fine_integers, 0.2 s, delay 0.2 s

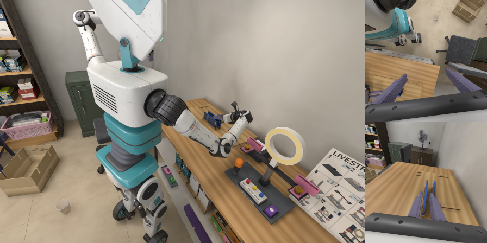R 606 -162 118, 29 82 -50, 94 -33 0, 23. L 340 282 472, 0 0 -100, 0 100 0, 128. Base. Camera -313 -591 720, 65 52 -56, 66 -75 6
60557,-16241,11781,-18861,-13313,-10885,2332,33954,28166,47214,-4,31411,-5,12800,0,0,0

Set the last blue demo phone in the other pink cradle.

60558,-16369,11543,-18889,-13346,-10895,2333,33953,28170,47201,-4,31414,-4,12800,-1,-4,-3
